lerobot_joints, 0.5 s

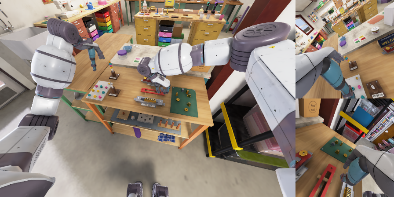R joints 111 17 -116 90 -93 102 -7, 676 -72 919, 1 -1 -100, -18 -98 1, 10, tips 21 37 153, 23 79 155, 9 54 91. L joints 57 38 -10 103 38 -96 16, 763 381 1098, 0 0 -100, -100 0 0, 119, tips 21 13 152, 30 -130 154, 6 -130 154. Torso joints 512. Base. Camera 168 5 1477, 62 4 -79, 6 -100 0
{"right_j1.pos": 110.7, "right_j2.pos": 17.1, "right_j3.pos": -115.8, "right_j4.pos": 89.7, "right_j5.pos": -93.1, "right_j6.pos": 101.9, "right_j7.pos": -7.5, "right_grip.pos": 8, "right_thumb_x.pos": 21.3, "right_thumb_y.pos": 36.8, "right_thumb_z.pos": 152.7, "right_index_x.pos": 23.5, "right_index_y.pos": 79.5, "right_index_z.pos": 154.9, "right_middle_x.pos": 8.6, "right_middle_y.pos": 54.3, "right_middle_z.pos": 90.8, "left_j1.pos": 57.2, "left_j2.pos": 37.9, "left_j3.pos": -10.0, "left_j4.pos": 102.7, "left_j5.pos": 37.8, "left_j6.pos": -95.7, "left_j7.pos": 15.6, "left_grip.pos": 100, "left_thumb_x.pos": 21.4, "left_thumb_y.pos": 13.5, "left_thumb_z.pos": 151.9, "left_index_x.pos": 29.9, "left_index_y.pos": -129.6, "left_index_z.pos": 153.6, "left_middle_x.pos": 5.8, "left_middle_y.pos": -130.1, "left_middle_z.pos": 154.5, "t1.pos": 512.5, "forward.pos": 0.0, "left.pos": 0.0, "turn_left.pos": 0.0}

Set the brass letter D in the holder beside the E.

{"right_j1.pos": 107.9, "right_j2.pos": 22.2, "right_j3.pos": -113.5, "right_j4.pos": 72.1, "right_j5.pos": -68.3, "right_j6.pos": 102.2, "right_j7.pos": 22.6, "right_grip.pos": 8, "right_thumb_x.pos": 21.1, "right_thumb_y.pos": 36.6, "right_thumb_z.pos": 152.7, "right_index_x.pos": 23.4, "right_index_y.pos": 79.4, "right_index_z.pos": 154.8, "right_middle_x.pos": 8.6, "right_middle_y.pos": 54.3, "right_middle_z.pos": 92.8, "left_j1.pos": 57.2, "left_j2.pos": 37.9, "left_j3.pos": -10.0, "left_j4.pos": 102.7, "left_j5.pos": 37.8, "left_j6.pos": -95.8, "left_j7.pos": 15.7, "left_grip.pos": 100, "left_thumb_x.pos": 21.3, "left_thumb_y.pos": 13.5, "left_thumb_z.pos": 151.9, "left_index_x.pos": 30.0, "left_index_y.pos": -129.6, "left_index_z.pos": 153.6, "left_middle_x.pos": 5.8, "left_middle_y.pos": -130.1, "left_middle_z.pos": 154.5, "t1.pos": 512.7, "forward.pos": 0.0, "left.pos": 0.1, "turn_left.pos": 0.0}
